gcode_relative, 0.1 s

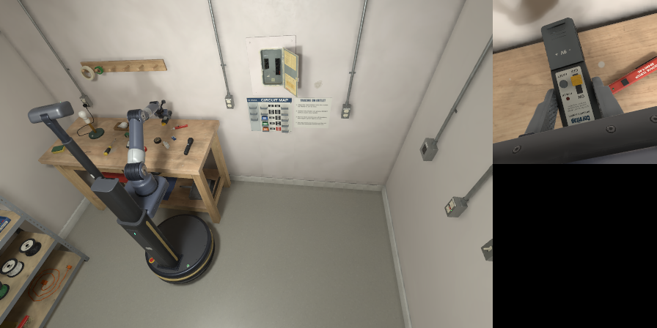R 775 145 999, 46 10 -88, 10 -99 -6, 47. Base. Camera -835 -1042 2306, 64 22 -74, 19 -97 -13

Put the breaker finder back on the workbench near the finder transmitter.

G91 G1 X-1.3 Y24.9 Z-7.5 A0.0 B-0.2 C7.3 S37.8
